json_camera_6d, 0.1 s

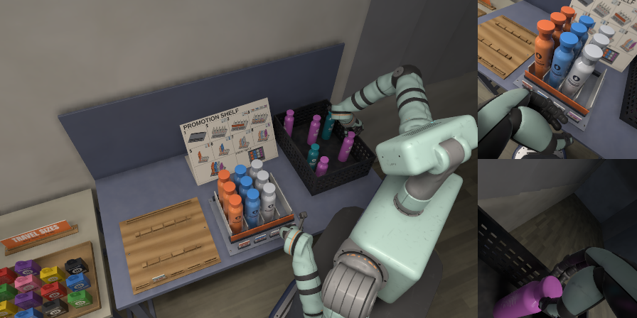R 501 -113 1569, 1 62 79, 96 -24 17, 27, tips 13 20 104, 20 59 105, 5 60 105. L 203 240 1219, 61 -4 79, 78 -12 -61, 13, tips 13 -27 104, 20 -52 106, 6 -52 105. Base. Camera 1348, -1 -62 -79
{"right": {"position": [0.501, -0.113, 1.569], "rotation": [-0.296, -0.748, 0.593, 0.955, -0.239, 0.175], "gripper": 0.027, "thumb": [0.013, 0.020, 0.104], "index": [0.020, 0.059, 0.105], "middle": [0.005, 0.060, 0.105]}, "left": {"position": [0.203, 0.240, 1.219], "rotation": [-0.121, -0.992, 0.044, 0.785, -0.123, -0.607], "gripper": 0.013, "thumb": [0.013, -0.027, 0.104], "index": [0.020, -0.052, 0.106], "middle": [0.006, -0.052, 0.105]}, "base": [0.000, 0.000, 0.000]}

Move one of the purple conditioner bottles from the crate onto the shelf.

{"right": {"position": [0.500, -0.122, 1.557], "rotation": [-0.292, -0.752, 0.591, 0.956, -0.236, 0.172], "gripper": 0.012, "thumb": [0.015, 0.043, 0.097], "index": [0.018, 0.047, 0.102], "middle": [0.004, 0.047, 0.101]}, "left": {"position": [0.202, 0.240, 1.219], "rotation": [-0.122, -0.992, 0.044, 0.785, -0.123, -0.608], "gripper": 0.012, "thumb": [0.013, -0.027, 0.104], "index": [0.020, -0.052, 0.106], "middle": [0.006, -0.052, 0.105]}, "base": [0.000, 0.000, 0.000]}
